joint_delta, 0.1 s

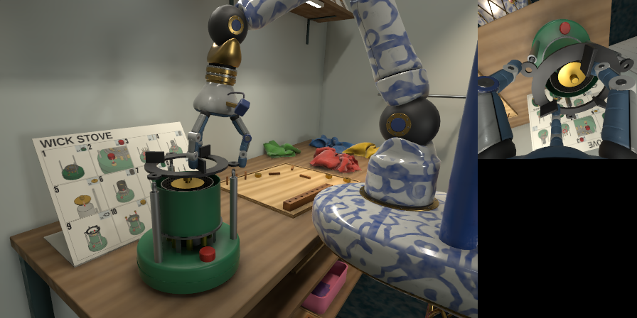R joints 11 20 65 113 -24 52 23, 364 295 244, 11 10 -99, 73 66 15, 104, tips 0 -68 146, 51 27 147, -49 25 147. Torso joints 574. Base. Camera -51 717 394, 60 -76 -25, -78 -63 1

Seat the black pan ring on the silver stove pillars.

R496496501505500494506485t501525500i486483498m509487499 B500500500
